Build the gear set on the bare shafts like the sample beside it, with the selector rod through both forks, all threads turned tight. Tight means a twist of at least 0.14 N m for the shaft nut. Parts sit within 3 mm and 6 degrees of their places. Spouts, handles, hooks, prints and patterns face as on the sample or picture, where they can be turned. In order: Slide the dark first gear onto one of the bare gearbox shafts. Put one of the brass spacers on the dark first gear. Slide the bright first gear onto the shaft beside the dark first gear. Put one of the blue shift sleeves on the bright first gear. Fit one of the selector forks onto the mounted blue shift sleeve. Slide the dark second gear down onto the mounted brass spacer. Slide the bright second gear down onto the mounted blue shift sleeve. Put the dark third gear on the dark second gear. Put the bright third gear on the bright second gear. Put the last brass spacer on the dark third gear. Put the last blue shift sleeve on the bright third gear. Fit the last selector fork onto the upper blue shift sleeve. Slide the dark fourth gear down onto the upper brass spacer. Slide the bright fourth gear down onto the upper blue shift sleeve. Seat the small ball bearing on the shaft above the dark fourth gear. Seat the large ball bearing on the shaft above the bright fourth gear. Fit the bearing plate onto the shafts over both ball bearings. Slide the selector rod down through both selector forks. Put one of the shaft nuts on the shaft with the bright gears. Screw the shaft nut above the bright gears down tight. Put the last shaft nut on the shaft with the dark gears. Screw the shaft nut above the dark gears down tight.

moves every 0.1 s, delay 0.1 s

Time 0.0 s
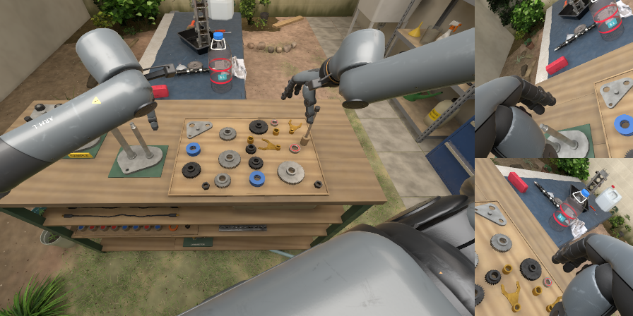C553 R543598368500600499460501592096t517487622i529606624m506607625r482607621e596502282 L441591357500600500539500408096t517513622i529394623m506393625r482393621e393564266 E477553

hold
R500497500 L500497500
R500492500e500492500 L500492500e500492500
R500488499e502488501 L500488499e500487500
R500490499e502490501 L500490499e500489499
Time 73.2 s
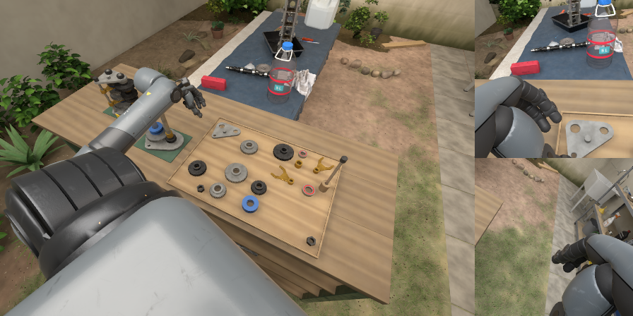C554 R642598246499600499568501573096t517487622i529606623m506607625r482607621e585501163 L468629400544590494498495400040t517482624i526425625m506426625r487460566e409596295 E543554

L553511487502505505500t500498500i500502500m500502500r500500501
L553511486502506506500i500501500m500499500r500500501
L553511486503507506500t500504501i500498500r500500501
L551512486503507505500t500502500
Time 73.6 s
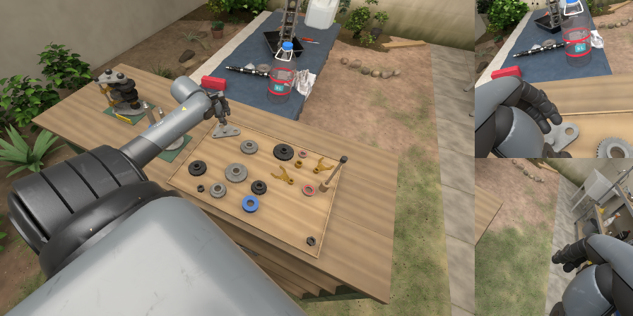C554 R642598246499600499568501573096t517487622i529606623m506607625r482607621e585501163 L494634393535594494489498401035t517479624i526427625m506427624r487460567e419602300 E543554

L550512486503506505500
L551512485503506506500e524508514
L551512484503507506500
L551512484503507505500
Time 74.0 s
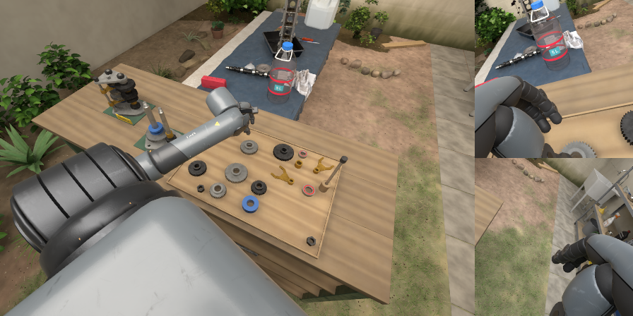C554 R642598246499600499568501573096t517487622i529606623m506607625r482607621e585502163 L516640387526597496480501402037t517480623i526426624m506427624r487460567e430607306 E543554

L551513483503506505500
L551513482504506505500
L550513482504507505500
L549512482504507505500
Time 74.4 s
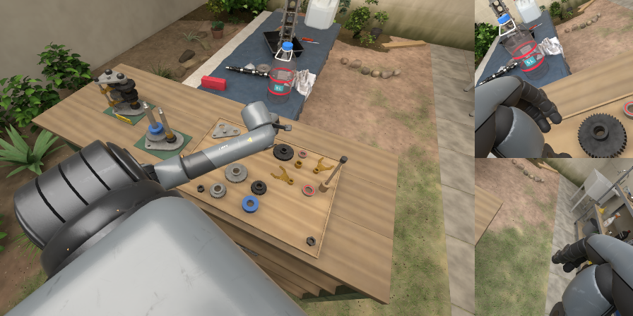C554 R642598246499600499568501573096t517487622i529606623m506607625r482607621e585502163 L536645380519598499471504404037t517480623i526426624m506427624r487460567e441610309 E543554

L549513481504506504500e535504507
L549514480504506504500
L549514479504507504500
L547515479504506504500
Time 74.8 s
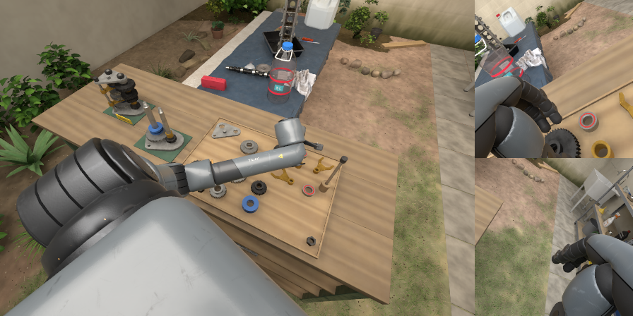C554 R642598246499600499568501573096t517487622i529606623m506607625r482607621e585502163 L560652371510599504460508409037t517480623i526426624m506427624r487460567e461612312 E543554

L545516479504506504500
L542517480504505504500
L530517485503503502500
L517515490
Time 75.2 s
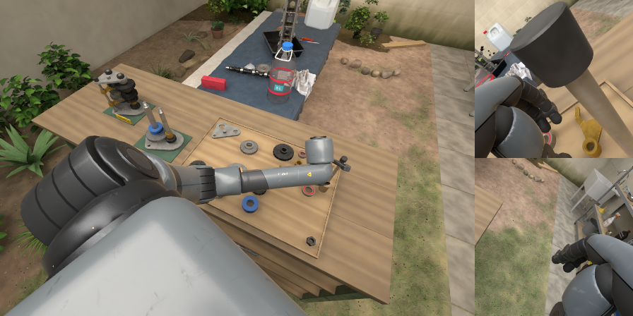C554 R642598246499600499568501573096t517487622i529606623m506607625r482607621e585502163 L576659363505600508454510412037t517480623i526426624m506427624r487460567e474612311 E543554

L507509495
hold
hold
hold
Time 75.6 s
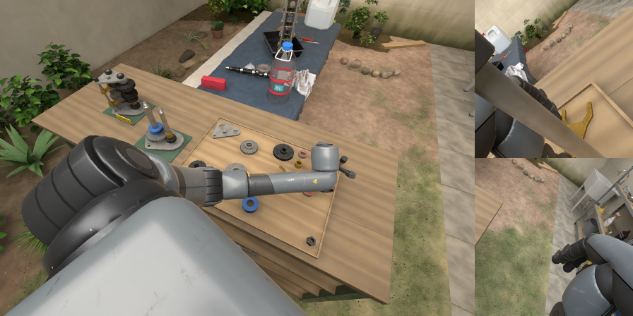C554 R642598246499600500568501573096t517487622i529606623m506607625r482607621e585502163 L580662361505599509453510412037t517480623i526426624m506427624r487460567e479612309 E543554

L499509502500501500500
L499518504
L499520503e502499501
L499518501
